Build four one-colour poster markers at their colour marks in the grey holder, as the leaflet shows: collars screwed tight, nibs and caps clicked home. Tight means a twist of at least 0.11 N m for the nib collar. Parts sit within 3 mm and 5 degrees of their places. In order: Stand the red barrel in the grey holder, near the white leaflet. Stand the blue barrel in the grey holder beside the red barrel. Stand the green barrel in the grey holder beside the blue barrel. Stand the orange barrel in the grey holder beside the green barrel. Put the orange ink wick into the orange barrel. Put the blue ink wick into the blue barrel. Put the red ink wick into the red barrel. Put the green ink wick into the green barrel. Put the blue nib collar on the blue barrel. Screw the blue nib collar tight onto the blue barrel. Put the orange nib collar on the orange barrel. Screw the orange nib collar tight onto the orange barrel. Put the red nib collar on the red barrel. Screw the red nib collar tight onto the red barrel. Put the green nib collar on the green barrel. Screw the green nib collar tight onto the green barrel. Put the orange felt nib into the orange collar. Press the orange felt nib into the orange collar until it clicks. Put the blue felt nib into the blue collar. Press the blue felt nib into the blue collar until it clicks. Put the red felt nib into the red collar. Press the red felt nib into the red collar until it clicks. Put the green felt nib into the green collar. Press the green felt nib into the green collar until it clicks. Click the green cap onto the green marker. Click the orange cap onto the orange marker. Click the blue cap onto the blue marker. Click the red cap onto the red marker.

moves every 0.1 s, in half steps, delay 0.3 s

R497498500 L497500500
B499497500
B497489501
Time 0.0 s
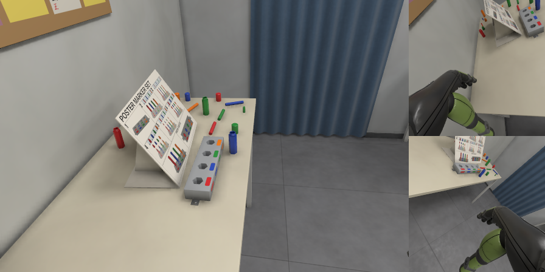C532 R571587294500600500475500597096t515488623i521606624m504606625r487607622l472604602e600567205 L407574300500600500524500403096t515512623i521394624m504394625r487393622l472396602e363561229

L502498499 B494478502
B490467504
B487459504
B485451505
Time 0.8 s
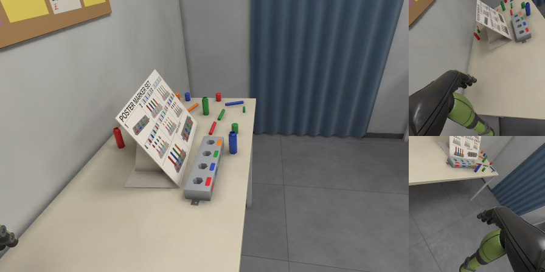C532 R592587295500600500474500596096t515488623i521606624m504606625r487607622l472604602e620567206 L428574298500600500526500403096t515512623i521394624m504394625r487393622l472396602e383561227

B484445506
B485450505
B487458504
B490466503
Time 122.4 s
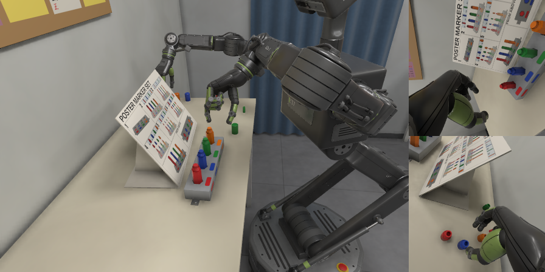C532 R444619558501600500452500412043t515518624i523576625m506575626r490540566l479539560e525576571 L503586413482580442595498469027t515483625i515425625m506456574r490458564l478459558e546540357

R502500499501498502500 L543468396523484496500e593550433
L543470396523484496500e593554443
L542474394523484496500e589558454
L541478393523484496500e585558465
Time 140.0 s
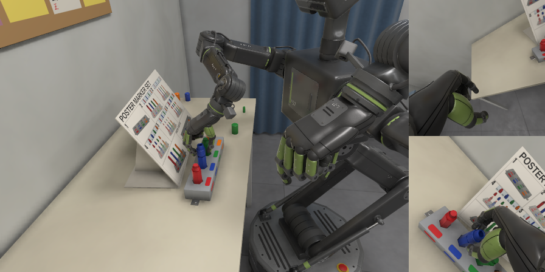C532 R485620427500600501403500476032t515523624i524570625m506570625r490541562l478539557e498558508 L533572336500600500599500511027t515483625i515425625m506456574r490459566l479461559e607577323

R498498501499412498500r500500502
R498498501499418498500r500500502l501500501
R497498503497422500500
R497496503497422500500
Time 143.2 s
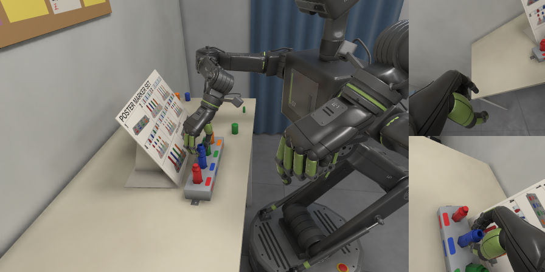C532 R485620427501600500408501462021t515530624i524566625m506564625r490542556l478541551e495574512 L533572336500600500599500511027t515483625i515425625m506456574r490459566l479461559e607577323

R501500502503608500500e538424398
R500498500502610499500
R500496500500610500500e526506419
R501498502500596500500e523510431
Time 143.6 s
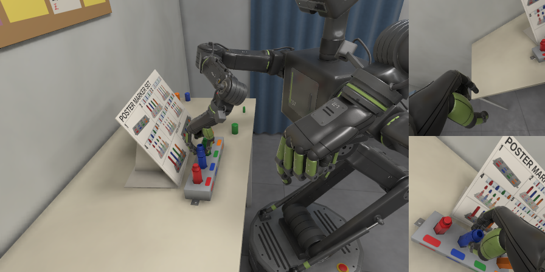C532 R485620426500600500405500533021t515530624i524566625m506564625r490542556l478541551e497566496 L533572335500600500599500511027t515483625i515425625m506456574r490459566l479461559e607577323

R501498502502574499500
R503498503500546497500t501507498i500497499m500496498
Rt500499500i500500501m500499500e511486485
Rt500498500i500502500m500502500
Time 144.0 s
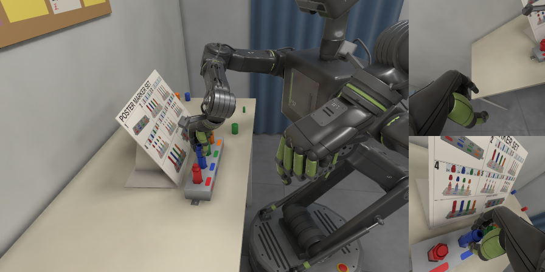C532 R484620426500600500453500589021t515530624i524566625m506564625r490542556l478541551e503563479 L533572335500600500599500511027t515483625i515425625m506456574r490459566l479461559e607577323

R501498502500498500500t500496500i500504500m500504500
R501498502500486500500m500504500
R501498502500466500500i500503500e490506516
R503498503500442500500t500498500i499500500m500502500r500499502l500499503
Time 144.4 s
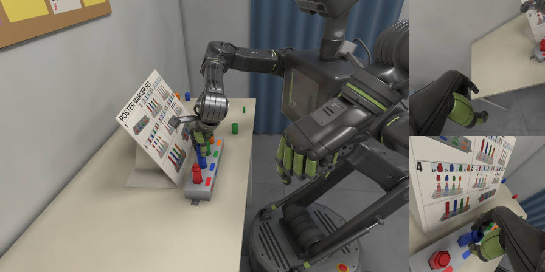C532 R485620426500600500466501594024t515527624i524567625m506566625r490542556l478541551e505561475 L533572336500600500599500511027t515483625i515425625m506456574r490459566l479461559e607577323

R501500504500416500500r500499506
R501498504500400500500m500501500r500499505e487470563
R503498503500398500500i500501500l501498503
R503500503500398500500r500500502l501498503
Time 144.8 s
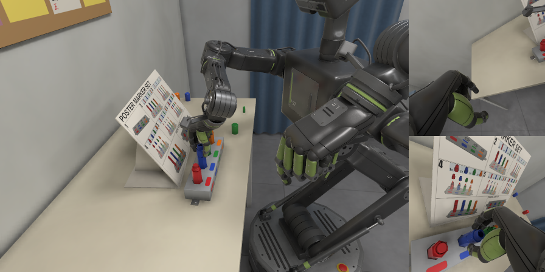C532 R485620426501600500437500578030t514524624i524570625m506569625r490541557l478541553e504561479 L533572335500600500599500511027t515483625i515425625m506456574r490459566l479461559e607577323

R503500503500396500500r500500502l501499503
R501500504499396498500r500500502
R501498504499398498500r500500502l501500502
R500498503499400498500r500500502l500500502e494526586
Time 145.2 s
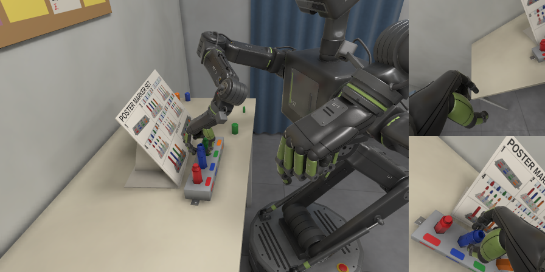C532 R485620427500600501400500500032t514524624i523570625m506570625r490541563l479539557e499557501 L533572336500600500599500511027t515483625i515425625m506456574r490459566l479461559e607577323

R500498503499402498500r500500502
R500498503497408500500
R498498501497416500500
R497498503499422498500
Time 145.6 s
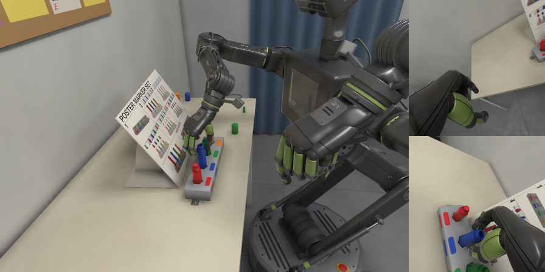C532 R485620427500600501422501438032t514524624i523571625m506570625r490541565l479539559e498561516 L533572336500600500599500511027t515483625i515425625m506456574r490459566l479461559e607577323

R497498503499422498500
R498498501500424500500e494530492
R498498501500422500500
R500498503500414500500
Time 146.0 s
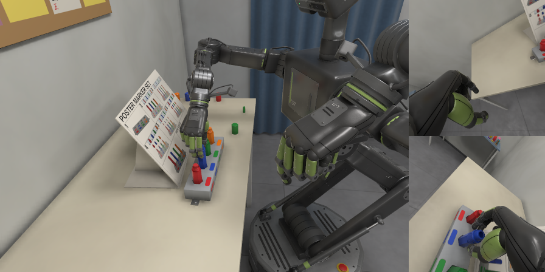C532 R485620427500600501474500403032t514524624i523571625m506570625r490541566l478539559e498568525 L533572336500600500599500511027t515483625i515425625m506456574r490459566l479461559e607577323

R500500503500404500500e490540438
R498498501498400501500
R500498500498396501500
R501500502501396502500e507498390
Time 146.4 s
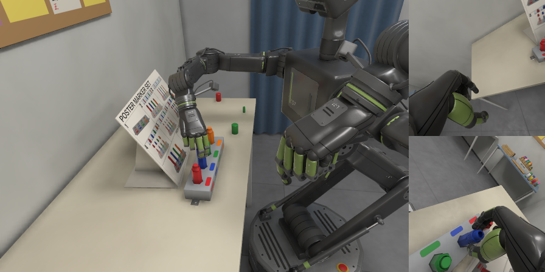C532 R484620427500600500535500406032t514524624i523571625m506570625r490541566l478539559e496577520 L533572336500600500599500511027t515483625i515425625m506456574r490459566l479461559e607577323

R501498502501396502500t501503500i500498500m500497500
R501498502501412502500t501504500i500496500m500495500
R501498502501436502500m500495500e520482424
R501498504503464503500t500504500i500496500m500495500
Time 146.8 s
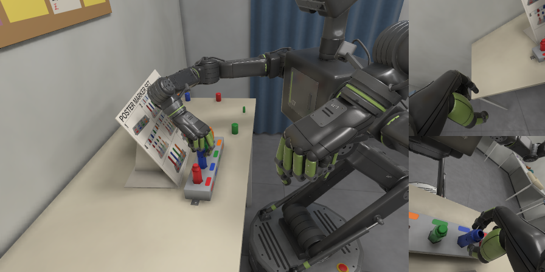C532 R484621427500600499591500458032t514524624i523571625m506570625r490541566l478539559e495581501 L533572335500600500599500511027t515483625i515425625m506456574r490459566l479461559e608577323

R501496504501486502500i500496500m500495500
Rt500499500i500496500m500499500
Rt500504499i500499500m500498499
Rt501511497i500497499m500496498r500500498l501501498
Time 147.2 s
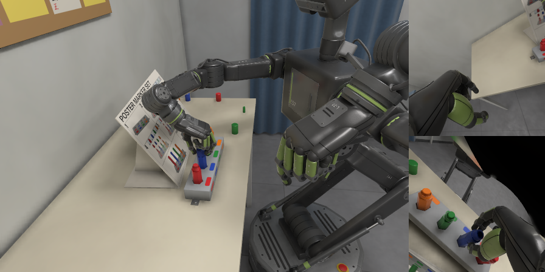C532 R484620426500600499600500498024t515527624i523567625m506565626r490541566l478539559e498578485 L533572335500600500599500511027t515483625i515425625m506456574r490459566l479461559e607577323

Rt501517495i499495498m500493497r500500497
Ri499494498l501501497
R501498504t501515496i499493498m499492497r500500497
Rr500500497l501500498
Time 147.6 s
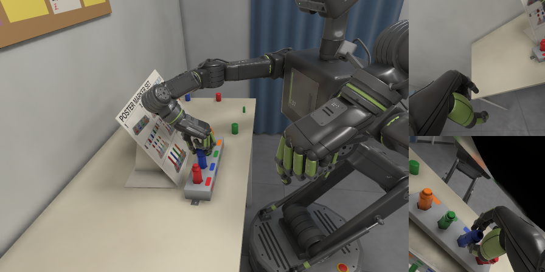C532 R484620426500600499600500498022t515528624i524566625m506564625r490541565l479539558e499578485 L533572336500600500599500511027t515483625i515425625m506456574r490459566l479461559e607577323

Rl500500498
Ri499492498r500500497l500500498
hold
R500498503500508500500r500501497l500501498
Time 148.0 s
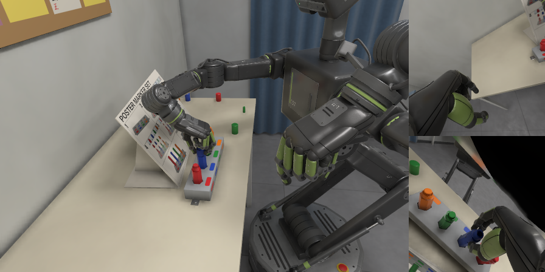C532 R484620427500600499600500498021t516529624i524566625m506564625r490541561l479540555e498578485 L533572336500600500599500511027t515483625i515425625m506456574r490459566l479461559e607577323

R500498503500528500500
R503498503500554500500e484502555
R501498504498580501500i499493498r500501498l500501498
R501498504498598501500
R502498506500606500500e490496607
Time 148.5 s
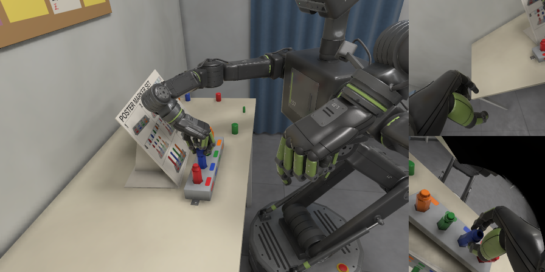C532 R484620427500600499599500489021t515529624i524565625m506563625r490541558l478541553e498578487 L533572335500600500599500511027t515483625i515425625m506456574r490459566l479461559e607577323

R503500503500604500500
R503500503497602500500e508468590
R503498503497600500500
R504500505499588498500e517434548
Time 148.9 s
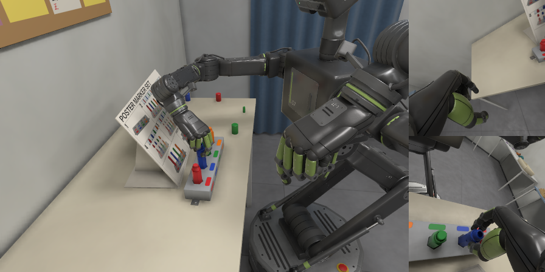C532 R484621427499600500570501428020t515529624i524565625m506563625r490542556l478542551e495579509 L533572336500600500599500511027t515483625i515425625m506456574r490459566l479461559e607577323

R504500502500578500500
R504500502500576500500
R503502503498574501500
R503502503500572500500e513452481
